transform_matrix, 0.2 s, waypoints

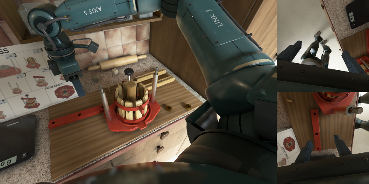R 478 -86 1111, 0 0 -100, -100 7 0, 58. L 282 281 1244, 0 0 -100, 65 -76 0, 110. Base. Head -38 45. Camera 94 -50 1410, 56 -44 -70, -61 -79 0
right matrix: -0.069 -0.998 0.002 0.478 -0.998 0.069 0.002 -0.086 -0.002 -0.002 -1.000 1.111; gripper: 0.058
left matrix: 0.762 0.647 0.000 0.282 0.647 -0.762 0.002 0.281 0.001 -0.002 -1.000 1.244; gripper: 0.110
base: 0.000 0.000 0.000
head: -0.661 0.779

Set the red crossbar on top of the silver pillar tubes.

right matrix: -0.200 -0.980 0.009 0.511 -0.980 0.200 0.012 -0.061 -0.014 -0.006 -1.000 1.021
left matrix: 0.762 0.647 -0.001 0.282 0.647 -0.762 0.002 0.280 0.000 -0.002 -1.000 1.244
base: 0.001 0.000 0.000
head: -0.655 0.776
